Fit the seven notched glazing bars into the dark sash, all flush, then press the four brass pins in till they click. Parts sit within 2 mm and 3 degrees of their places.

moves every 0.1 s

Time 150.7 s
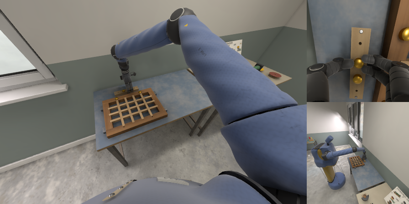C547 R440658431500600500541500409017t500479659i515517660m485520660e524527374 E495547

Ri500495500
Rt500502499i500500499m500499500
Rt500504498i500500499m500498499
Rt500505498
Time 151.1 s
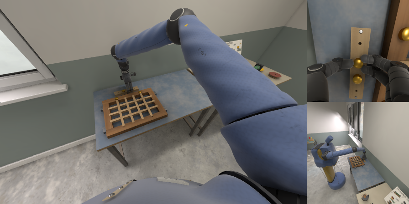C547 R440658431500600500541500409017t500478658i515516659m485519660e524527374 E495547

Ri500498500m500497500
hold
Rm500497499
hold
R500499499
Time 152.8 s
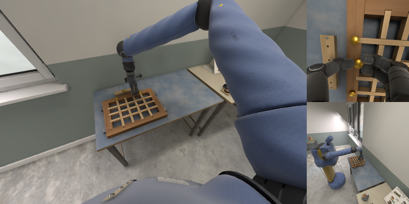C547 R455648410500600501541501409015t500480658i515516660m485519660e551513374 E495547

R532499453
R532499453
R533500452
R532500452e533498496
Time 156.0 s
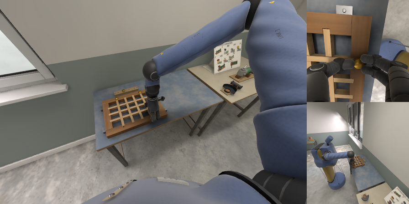C547 R495654355500600500541500409014t500481658i515515659m485519660e586512370 E495547

R498503500
hold
hold
R499501499t500505498i500495498m500492496
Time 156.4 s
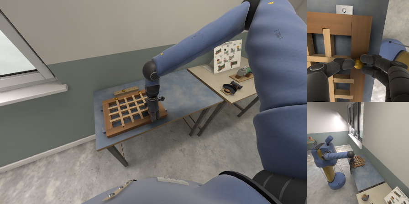C547 R495654355500600500541500409014t500481657i515515659m485520660e586513371 E495547

R499500499t500502499i500498499m500497499
R498499499t500499500i500501500m500501500e501500500
Rt500498500i500502500m500503500e501499500
R498494498t500497500i500504500m500504500
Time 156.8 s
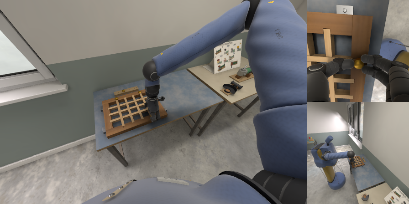C547 R495654355500600500541500409017t500479657i515517659m485521660e586512370 E495547

R499490498t500497500
R500488496i500503500
R502491493i500504501
R503494488t500499501
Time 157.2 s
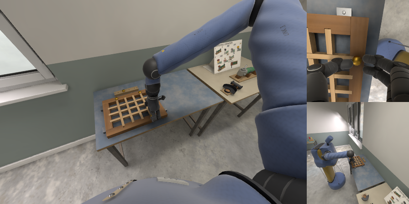C547 R496650353500600500541500409023t500477657i515521659m485523660e587509369 E495547

R504498485t500499501
R503503489t500499501
R501506496e501504501
R499507499
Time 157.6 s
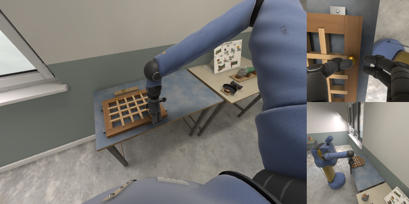C547 R497651350500600500541500409024t500476658i515522660m485523660e588510369 E495547

R499508498
R500508498
R500509498
R500509498t500499503
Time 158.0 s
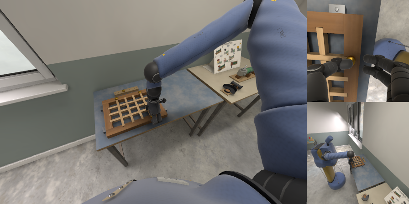C547 R497653350500600501541501409024t500476656i515522660m485523660e587511370 E495547

R500506498
Rt500498504
Rt500498505
Rt500498506
hold
Rt500497506
R500507497t500497506
R500505497t500496506
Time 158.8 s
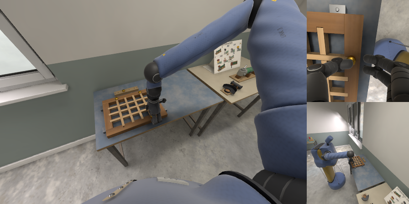C547 R497653351499600502541502409023t500477657i515522660m485523660e587511370 E495547

R500498498t500496507
R497490501
R487486513t500496505
R475486526t500499499i500501500e485493502
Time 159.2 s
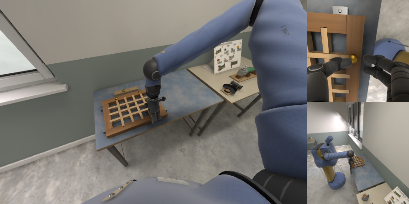C547 R496650351500600501541501409026t500474663i515522660m485523660e587509369 E495547

R466490535t500502496e476496505
R463495540t500502495e472500506
R463498541e471504507
R463498541e470505507
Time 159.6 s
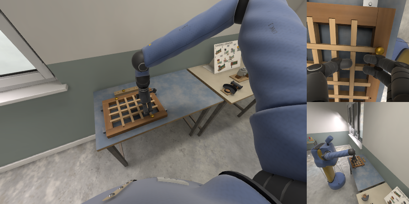C547 R480647368501600499541499409026t500475659i515523660m485523660e575508371 E495547

R462498541e467505506
R463499540
R462499540
R463498540
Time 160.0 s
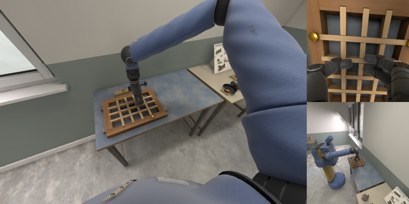C547 R464647386500600499541499409026t500475658i515523660m485523660e560510373 E495547

R463499541
R464499541e461508502
R463499541e458509501
R462498541e456511500
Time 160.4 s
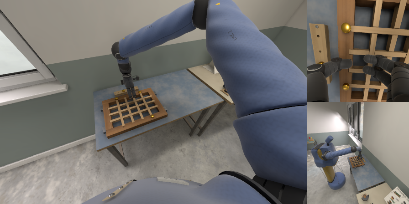C547 R449647403500600499541499409026t500475658i515523660m485523660e543513374 E495547

R463500540e455514499
R464501540e454515497
R468503535
R473505529
